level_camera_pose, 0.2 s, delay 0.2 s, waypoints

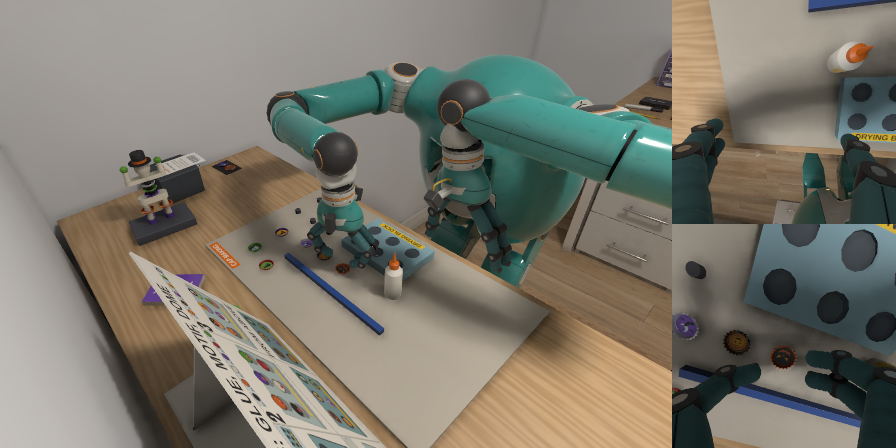R -13 524 595, 1 100 1, 90 -1 -44, 42, tips 0 -31 130, 12 29 131, -12 28 131. L 194 433 521, 10 99 -11, -59 15 80, 126, tips 0 72 146, 12 -74 146, -12 -74 146. Base. Camera 557, -3 59 81, 100 5 0
R497631399501600501590499456042t500500500i500500500m500500500 L549608380510599489441515580126t500500500i500500500m500500500 B500500500

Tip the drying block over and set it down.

R489613414501600500583499444042t500501500i500501500 L534611398516597483514515598126t500504499m500501500
